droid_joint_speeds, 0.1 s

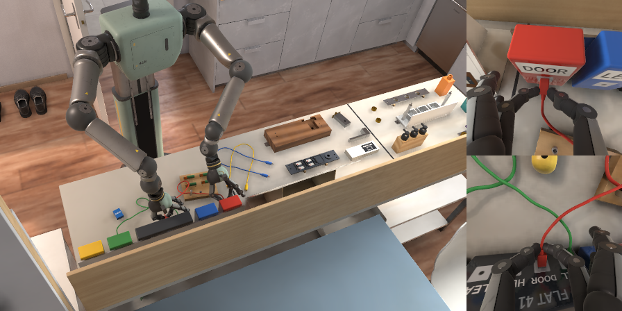R joints 92 36 -120 73 -52 13 47, 644 -263 54, 12 16 -98, 9 98 17, 0, tips 0 -13 143, 23 79 145, 0 3 144, -23 86 142. L joints 82 7 -112 72 -41 -35 -133, 710 -20 59, 66 -8 -75, -18 -98 -5, 8, tips 0 13 142, 23 -78 145, 0 -13 145, -23 -78 145. Torso joints 845. Base. Camera 1459 -661 1558, -48 42 -77, 59 80 7

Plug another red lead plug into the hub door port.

[0.00, -0.06, 0.00, -0.11, -0.02, 0.06, -0.03, 1.00, 0.000, 0.000, 0.000, 0.000, 0.000, 0.000, 0.000, 0.000, 0.000, 0.000, 0.000, 0.000, 0.00, 0.00, 0.00, -0.01, 0.01, 0.01, -0.01, 1.00, 0.000, 0.000, 0.000, 0.000, 0.000, 0.000, 0.000, 0.000, 0.000, 0.000, 0.000, 0.000, 0.000, 0.000, 0.000, 0.00]
